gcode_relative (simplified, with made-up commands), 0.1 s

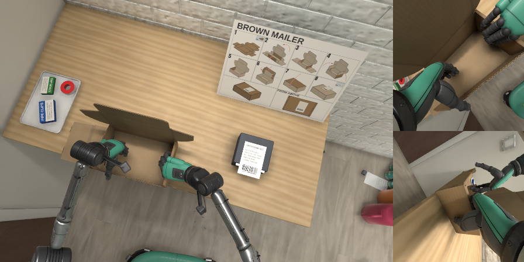R 631 42 883, 48 18 -86, -16 98 12, 3, tips 15 41 123, 20 61 124, 4 58 124, -12 57 121, -27 59 109. L 594 223 931, -43 10 -90, -87 20 44, 87, tips 15 5 124, 21 -98 125, 4 -98 125, -12 -98 121, -28 -98 106. Base. Camera 504 -63 1874, 25 4 -97, 15 -99 0

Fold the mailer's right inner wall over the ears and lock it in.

T1 G91 G1 X0.0 Y0.0 Z0.0 A0.0 B0.0 C0.0 S0.0
T1 M100 (thumb) -0.5 -0.9 1.2
T1 M100 (ring) -0.1 -1.4 -0.1
T2 G91 G1 X-5.9 Y2.3 Z-4.3 A-0.2 B-1.2 C0.6 S87.0
